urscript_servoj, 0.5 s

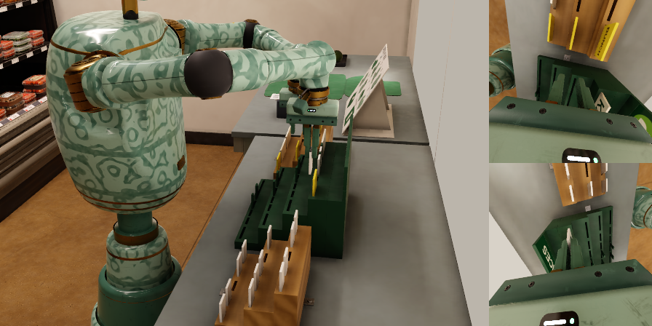R joints 108 26 -103 87 -108 101 -62, 501 -122 274, 0 -1 -100, -100 0 0, 4. L joints 86 57 -90 111 -129 103 -67, 428 267 185, 0 0 -100, 100 0 0, 24. Torso joints 415. Base. Camera 610 -1361 778, -19 90 -39, 98 20 -1
servoj([1.8802, 0.4539, -1.8056, 1.5258, -1.8915, 1.7616, -1.0844]) # right
rq_move(246) # right
servoj([1.5052, 0.9871, -1.5749, 1.9430, -2.2451, 1.7952, -1.1732]) # left
rq_move(200) # left
set_torso([0.415])
set_base([0.000, 0.000, 0.0000])

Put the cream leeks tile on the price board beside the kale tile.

servoj([1.8537, 0.2374, -1.7828, 1.3499, -1.8778, 1.7660, -1.0429]) # right
rq_move(255) # right
servoj([1.4420, 1.2797, -1.5975, 1.9236, -2.2057, 1.6640, -1.4179]) # left
